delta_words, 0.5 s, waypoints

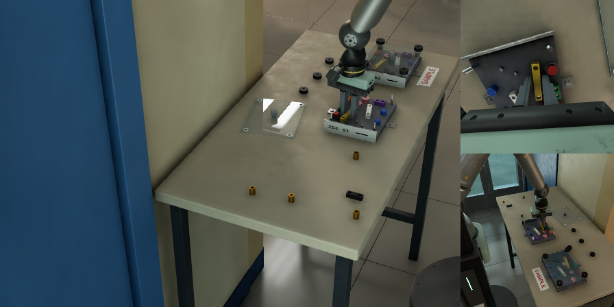R 285 1021 1665, 0 100 0, -80 0 60, 17. Camera 1849, -1 57 82, 100 3 0

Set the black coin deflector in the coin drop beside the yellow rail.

R left 3 up 32 near 29 cw 7 open 7
